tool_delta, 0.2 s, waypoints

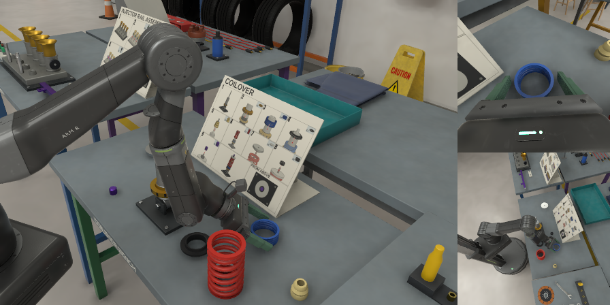R 110 703 750, 82 57 -1, -1 0 -100, 98. Base. Camera 724, 1 52 85, 100 -2 0

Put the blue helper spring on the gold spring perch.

R500500500500500500460 B500500500
